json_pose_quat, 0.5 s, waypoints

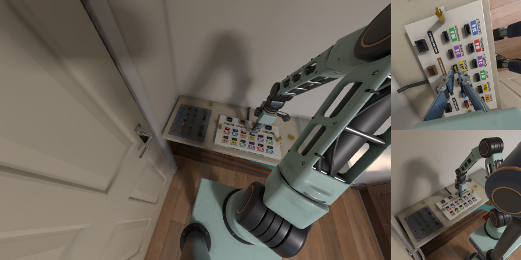R 468 -56 72, 0 0 -100, -100 -1 0, 14. Base. Camera -13 154 701, 52 15 -84, 28 -96 0
{"arm": {"position": [0.468, -0.056, 0.072], "rotation": [0.003, -0.710, 0.704, 0.000], "gripper": 0.014}, "base": [0.000, 0.000, 0.000]}

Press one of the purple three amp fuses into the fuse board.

{"arm": {"position": [0.483, 0.058, 0.111], "rotation": [0.000, -0.551, 0.835, 0.001]}}
